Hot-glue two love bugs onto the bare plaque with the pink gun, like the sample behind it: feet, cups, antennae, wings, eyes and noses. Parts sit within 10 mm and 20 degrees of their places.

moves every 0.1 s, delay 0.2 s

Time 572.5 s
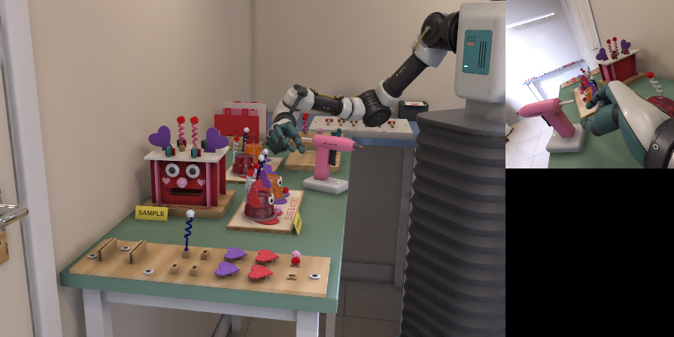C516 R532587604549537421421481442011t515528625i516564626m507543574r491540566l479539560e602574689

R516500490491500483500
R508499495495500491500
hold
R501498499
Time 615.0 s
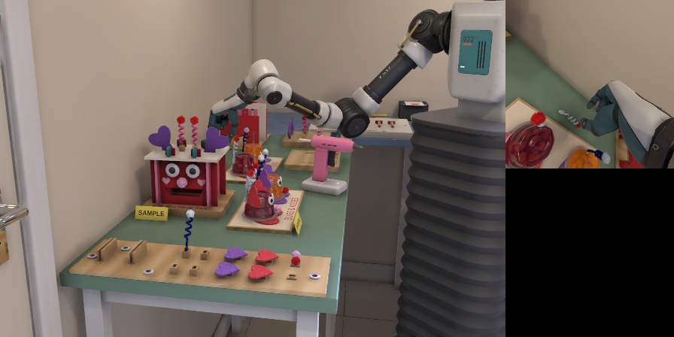C516 R476587637496599516402493520012t515528624i515565625m506544574r490540566l478539560e573573653

R496508505496507496500
R500502502
hold
hold
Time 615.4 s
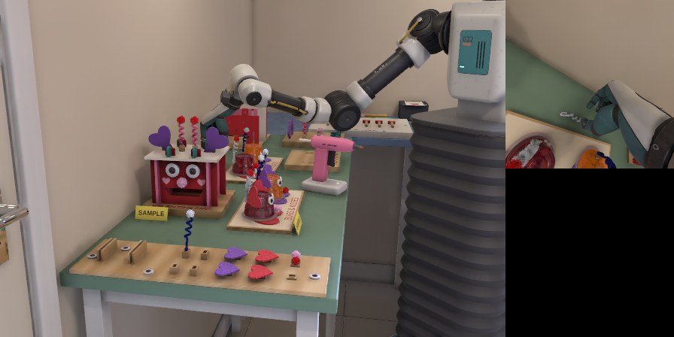C516 R473594640510599506407507535012t515528624i515565625m506544574r490540566l478539560e566567650

hold
R503508499
R505518500
R506526500500499500500
R505526501
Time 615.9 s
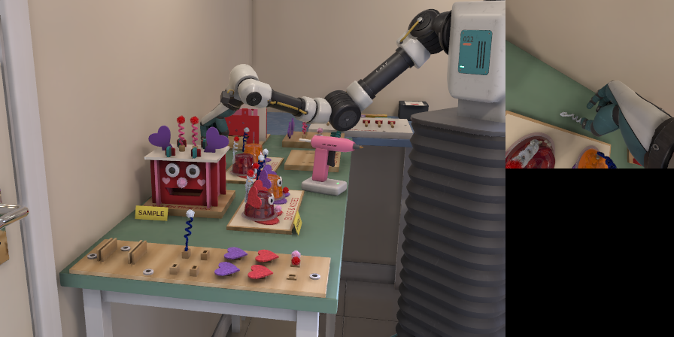C516 R473594640509599506407507535012t515528624i515565625m506544574r490540566l478539560e566567650

R504521501
R503514501
R502506500
hold
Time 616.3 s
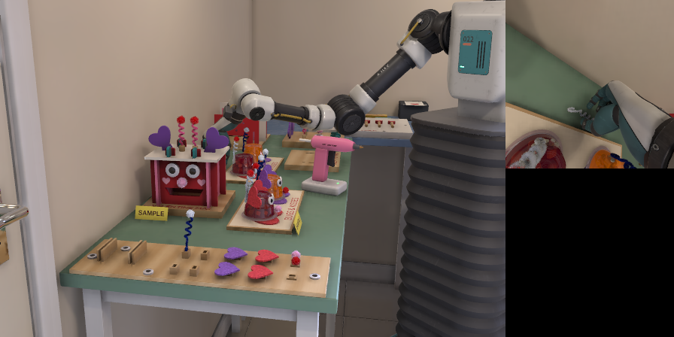C516 R474605641510599506406507534012t515528624i515565625m506544574r490540566l478539560e570571650

hold
Rt500505500i500497501
hold
Rt500505500i500496500
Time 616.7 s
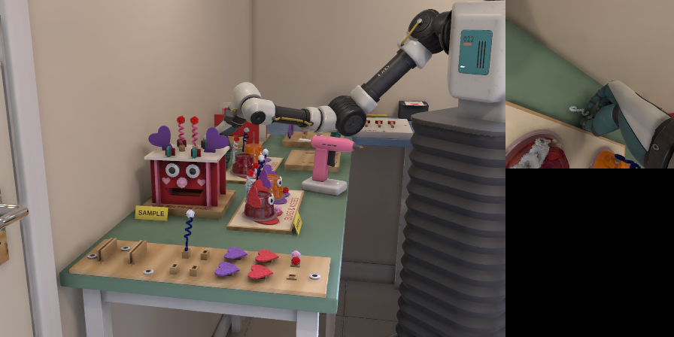C516 R474606641509599506406507534011t515528624i515565625m506544574r490540566l478539560e570571650

Rt500505500i501493500
Rt500504500
Ri501493500
Rt500499500i501492500
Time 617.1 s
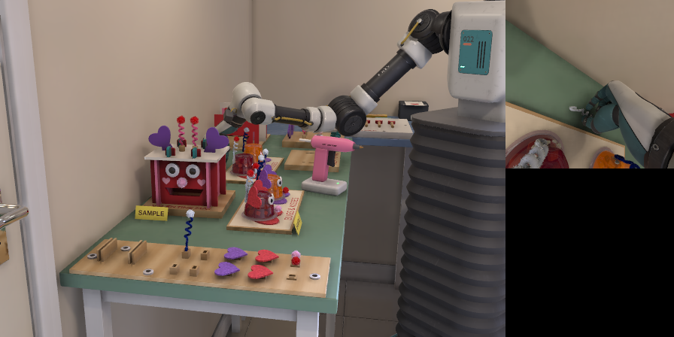C516 R474606641509599506406506534002t515535625i516560626m506544574r490540566l478539560e570571650

Rt500504499i501494498
Rt501510497i502490496m501499498r500500498l501500498
Rt501515495i502487494m501500497r500500497
Rm500500497r500500497l501500497
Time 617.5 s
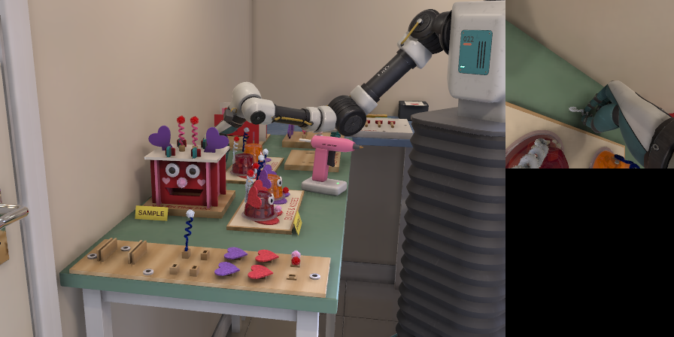C516 R474606641509599506406506534001t515535625i516557626m506544574r490540566l479539560e570571650

Rt502514495m500500497r500500497
Rm500500497r500500497l501500497
Rm500500497r500500497
hold
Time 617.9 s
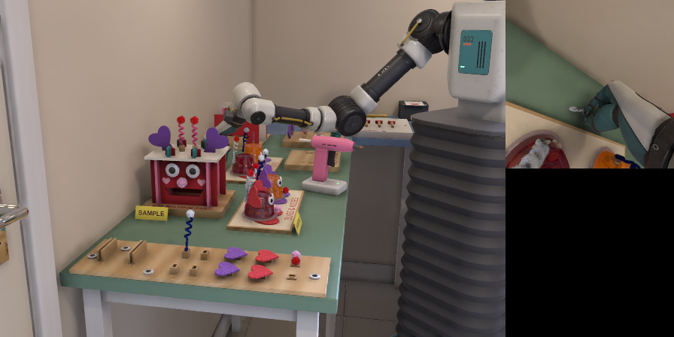C516 R474606641509599506406507534000t515537624i516557625m506544570r490540562l479539556e570571650

Rt501513496m500500497r500501497l500500498
hold
hold
R501498499500498500500m500500497r500501498l500501499
R499497497500496500500
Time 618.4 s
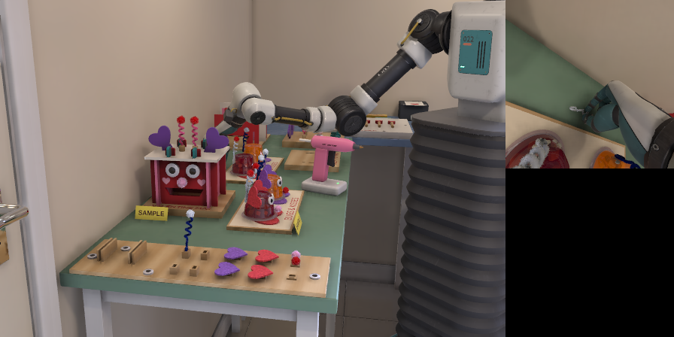C516 R474606641509599506406507534000t515537624i516556625m506544566r490541559l479539553e570571650

R497496496500493500500
R495496495500492500500m500501498r499501499l500501499
R495497495500491500500
R496498494500491500500
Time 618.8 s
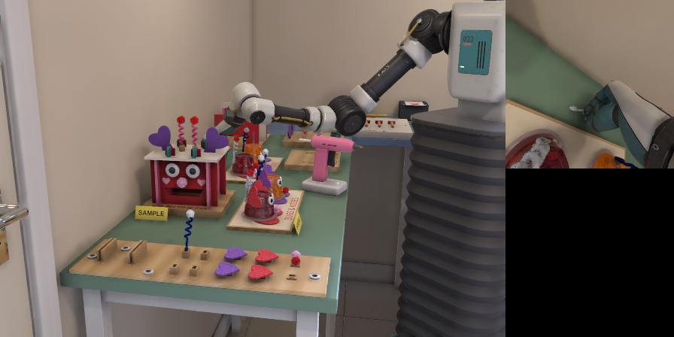C516 R474606640509599506405507530000t515538624i516556625m507544564r490542557l479540552e570571650

R496497494500491500500
R496497494500491500500
R495497495500491500500
R496498495500491500500
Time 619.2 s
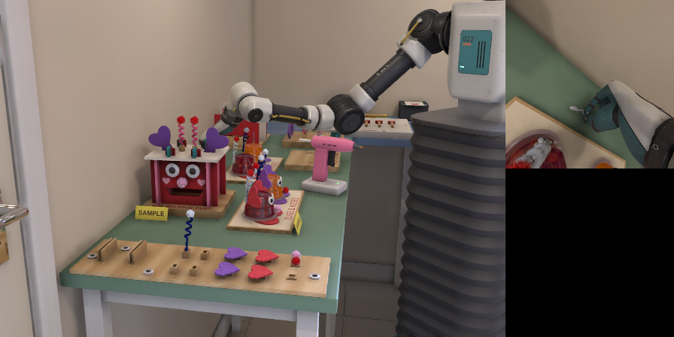C516 R471606637509599507402507517000t515538624i516556625m507545562r490542556l478541551e568569650

R496499496500493500500
R497500496500494501500
hold
hold
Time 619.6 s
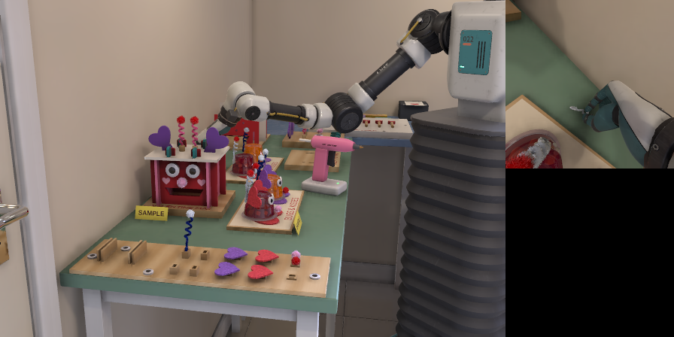C516 R469606636508599509401507507000t515538624i516556625m507545562r490542556l478541551e567568649

hold
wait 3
R502498501
hold
hold
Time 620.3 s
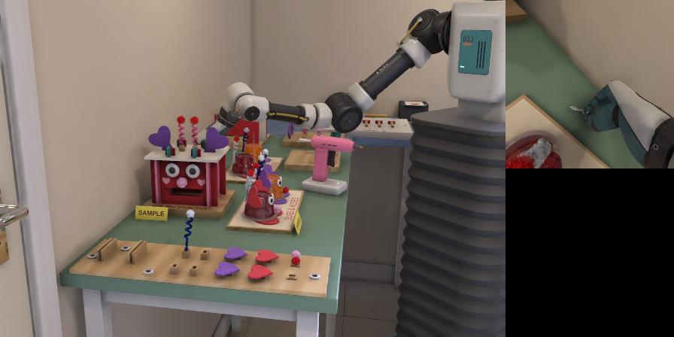C516 R469606635507599509400507505000t515538624i516556625m507545562r490542556l478541551e567568649

hold
Rt502509497i502491497l500501500
Rt500503499i500497499l500501500
Rt500499500i500501500l500499500
Rt500497500i499503500l500499500
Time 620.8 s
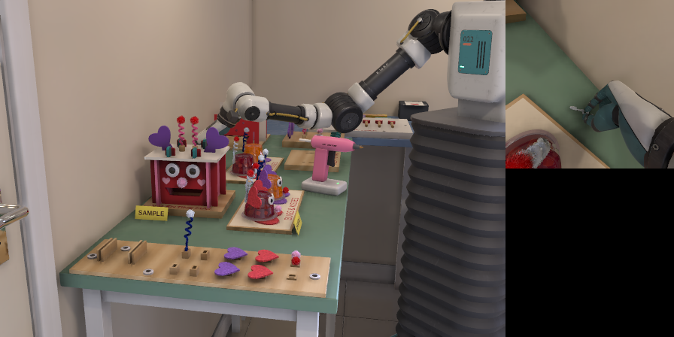C516 R469606636507599509400507505000t515538624i516556625m507545562r490542556l478542551e567568649

Rt500495500i499505500
Rt500489500i499511500m500499505r500499502l501500502
Rt500491500i499512500m500499504r500498506l501499505
Ri499511500m500499507r500500505
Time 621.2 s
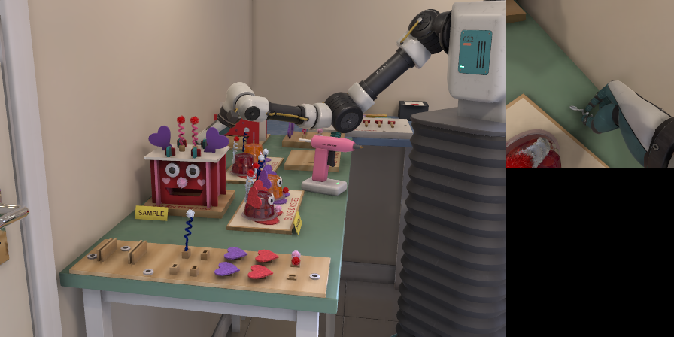C516 R469606636507599509400507505006t515532624i516561625m507545563r490542557l478541552e567568649

Ri499508500m500500503r500500503l500499502
Rm500500502r500500502l500500502
Rm500500502r500500502
Ri500501500r500500502
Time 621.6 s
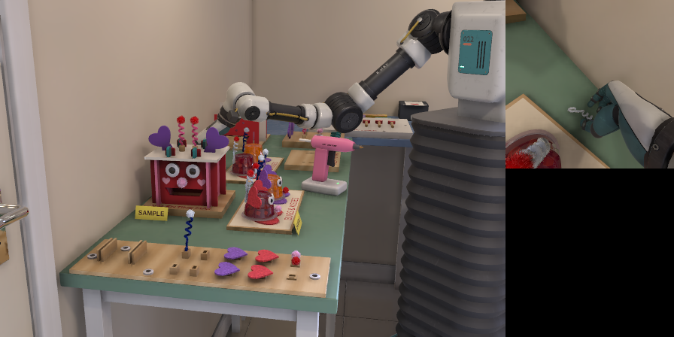C516 R469606636507599509400507505016t515526624i515571625m507544569r490541562l478540556e567568649

R502497500i500499501m500500502r500500502l501500502
R502488500m500500502
R503477501i500498501m500500502
R502468500i500496500m499500502r500499501
R502470500m499500502
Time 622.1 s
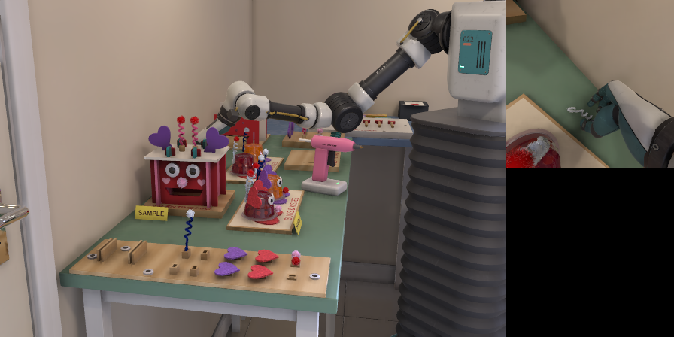C516 R469603636507599509400507505017t515526624i515571626m507544572r490541565l479540559e567568650

R501479499r500499501l500499501
Rm500500501
hold
hold
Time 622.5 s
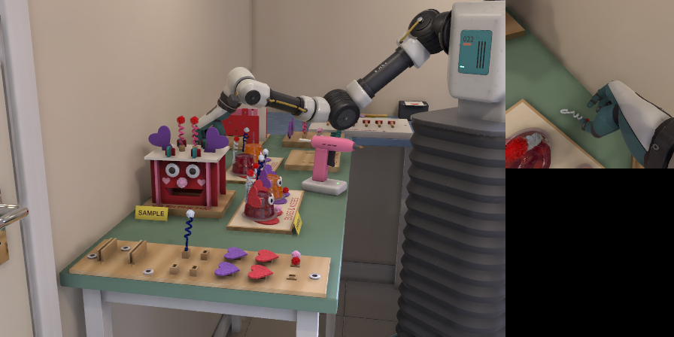C516 R469595636507599509400507505015t515526624i515569626m506543574r490540566l478539560e565566651

hold
R510485503496500497500
R519471505492498495500
R532455503489496492500
R541449496489494490500
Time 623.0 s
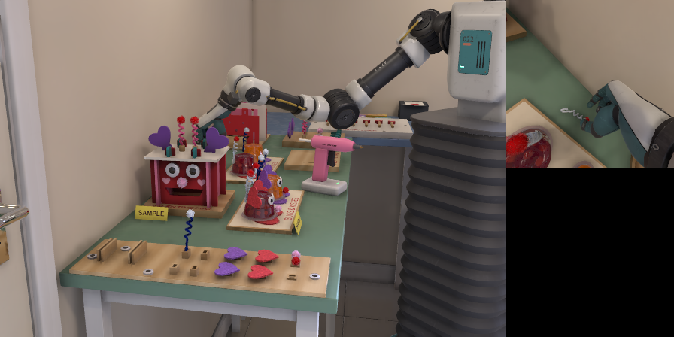C516 R471593636509599506400509504015t515526624i515569626m506543574r490540566l478539560e565566652

R546446485490493489500
R545448476490493490500
R537457467488491494500
R526468463485487498500
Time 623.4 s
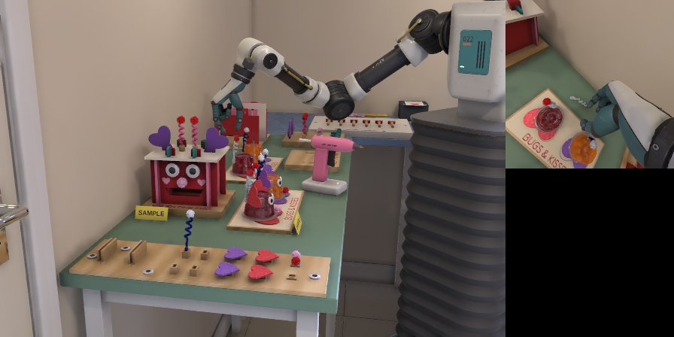C516 R488573632522597493403521494015t515526624i515569626m506543574r490540566l478539560e564560667

R518487464482479502500
R516503468480473504500
R523516474477469505500
R532520477473469504500
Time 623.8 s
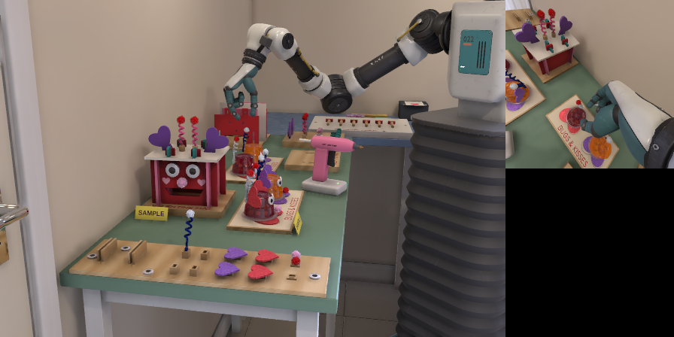C516 R496566619525594479407517467015t515526624i515569626m506543574r490540566l478539560e565557676

R541521481471473501500
R545518484470480499500
R545518488471489495500
R541520491473499490500
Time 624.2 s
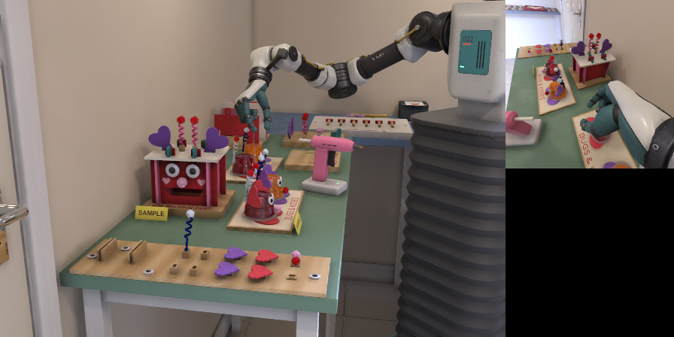C516 R507573612533586461423500436015t515526624i515569626m506543574r490540566l478539560e572550693

R537523494475506485500
R534526494476510479500
R533528492476510474500
R533523483474505471500
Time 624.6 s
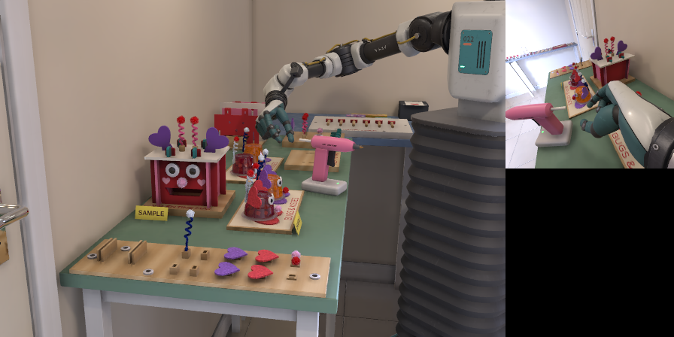C516 R524582607544559432422488439015t515526624i515569626m506543574r490540566l478539560e578534707

R533515475474498473500
R528506473478494480500
R521501477484494487500
R511499487491496494500
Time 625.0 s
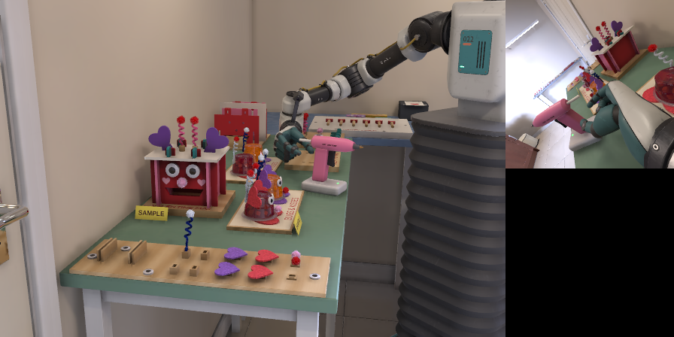C516 R535587601555521419418497443015t515526624i515569626m506543574r490540566l478539560e585551704

hold
R501499499
hold
hold
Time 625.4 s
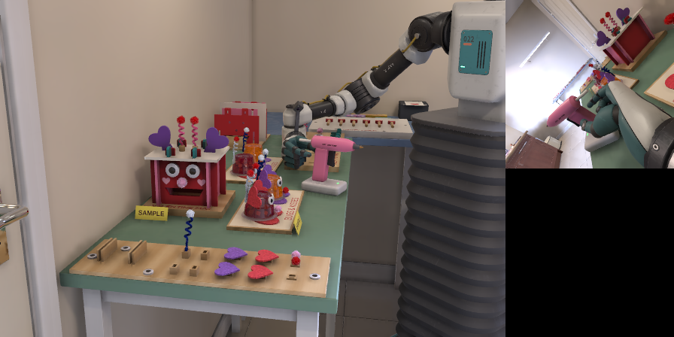C516 R540587596560507420420497440015t515526624i515569626m506543574r490540566l478539560e590563697

Rt500499500i500501500m500500501
Rt500491502i501510502m500501512r500499505l501500501
Rt500478502i500523501m499510532r499501524l502497512
Rt500469500i502530499m497538547r497527550l499510537
Rt500472497i505525497m497559536r498561548l495542546
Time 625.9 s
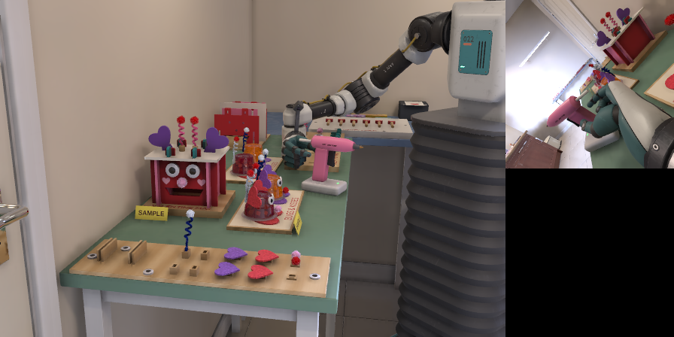C516 R540587596560507420420497440019t515523625i515572626m506543577r490540567l479539560e590562697

Rm499551516r499560527l491561529
Ri504505499r500534505l495550505
Rm501509499r500515498l499524494
Ri501501500r500508499l500511495
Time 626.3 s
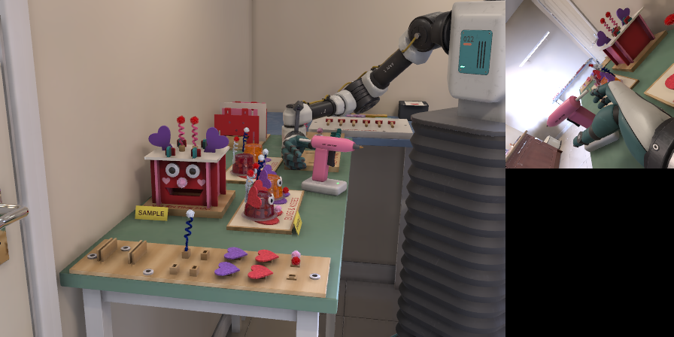C516 R540587596560507420420497440095t515490624i519604625m503597626r487591624l474576610e590562697

hold
Rl499504498
R501499498t500508501i500496501m500494500r500495500l500498501
R507502490t500509501i500488501m500487500r500488500l500491504
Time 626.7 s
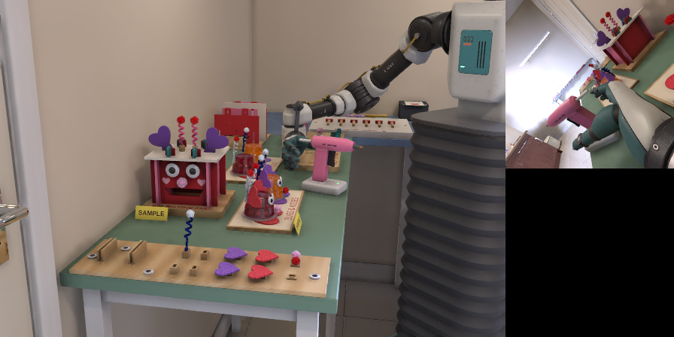C516 R540587596560507420420497440096t515488623i521605625m504606625r488607622l472604603e590562697

R515504479m500488500l501492504
R521505470t500506500m500494500r500496500
R524504468500499500500i500499499m500498500r500496500l500497501
R522503470t500507501m500497500l500498501
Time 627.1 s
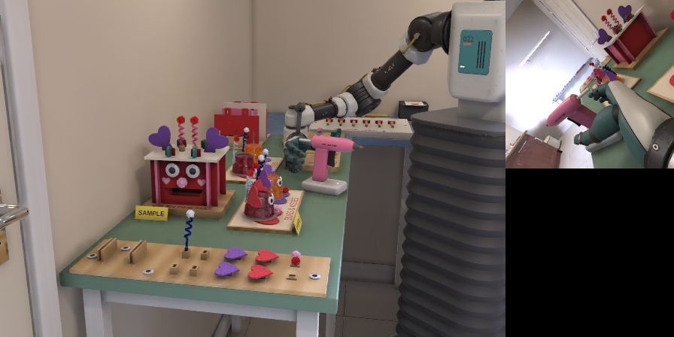C516 R542588593560507420420497440082t515497624i521593626m504595625r488596622l472597606e591565695

R520502473t500501500m500499500
R515501479
R511500486
R506499493
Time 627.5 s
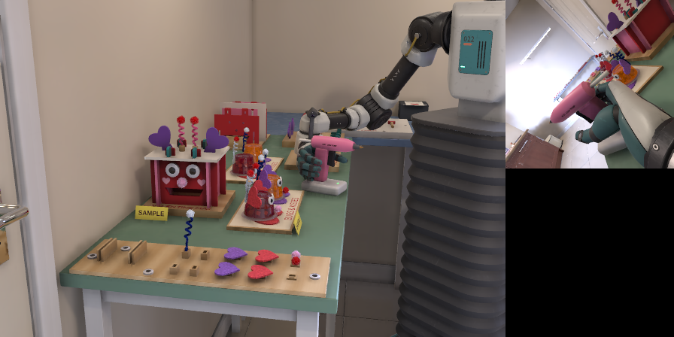C516 R550590582561507421421497439074t515503625i521592625m504592625r488593622l472595607e599575688

hold
hold
hold
hold
